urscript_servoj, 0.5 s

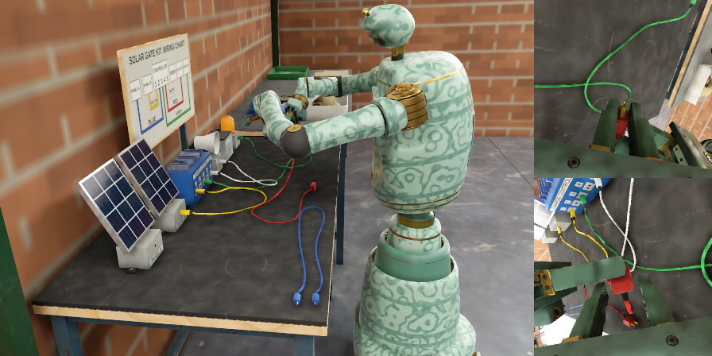R joints 78 53 -70 128 88 -61 100, 470 -75 985, 35 66 -67, 0 -71 -71, 37. L joints 86 23 -75 97 113 -68 85, 497 -65 981, 0 -71 -71, -1 -71 71, 13. Torso joints 272. Base. Camera 237 1577 1465, 17 -92 -36, -99 -16 -4
servoj([1.3553, 0.9236, -1.2133, 2.2350, 1.5349, -1.0690, 1.7369]) # right
rq_move(170) # right
servoj([1.4932, 0.4099, -1.3076, 1.6860, 1.9646, -1.1896, 1.4866]) # left
rq_move(225) # left
set_torso([0.272])
set_base([0.000, 0.000, 0.0000])

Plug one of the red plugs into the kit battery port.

servoj([1.3412, 0.8962, -1.2220, 2.2177, 1.5000, -1.0649, 1.7456]) # right
servoj([1.4927, 0.4100, -1.3072, 1.6856, 1.9651, -1.1894, 1.4854]) # left
rq_move(255) # left
set_base([0.000, 0.000, -0.0001])
